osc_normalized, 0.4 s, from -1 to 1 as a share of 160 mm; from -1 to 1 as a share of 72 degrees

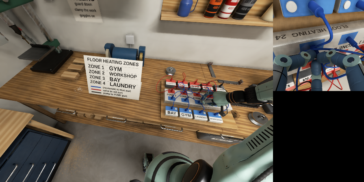R 425 -186 97, 34 41 -85, 41 75 52, 3, tips 0 -14 146, 7 1 140, -8 0 141. Base. Camera 41 219 675, 57 7 -82, 13 -99 0

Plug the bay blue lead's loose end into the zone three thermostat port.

[0.000, 0.001, 0.026, 0.000, 0.000, 0.000, 0.94, 0.000, -0.019, 0.013, 0.000, 0.000, 0.000, 0.000, 0.000, 0.000, 0.000, 0.000, 0.000]
